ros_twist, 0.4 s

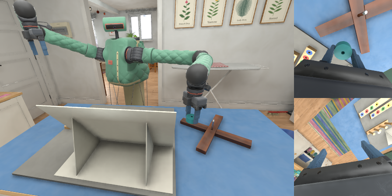R 737 3 396, 0 0 -100, 0 100 0, 110. L 574 846 95, 1 0 -100, 68 74 0, 50. Base. Camera 1134 937 449, -78 -46 -41, -49 87 -4

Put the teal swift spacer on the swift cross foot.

right_twist: {linear: {x: -0.001, y: 0.000, z: 0.001}, angular: {x: 0.00, y: 0.00, z: 0.00}}
right_gripper: {position: 0.110}
left_twist: {linear: {x: -0.111, y: 0.174, z: 0.033}, angular: {x: 0.00, y: 0.00, z: -0.38}}
left_gripper: {position: 0.040}
cmd_vel: {linear: {x: 0.000, y: 0.000}, angular: {z: 0.000}}
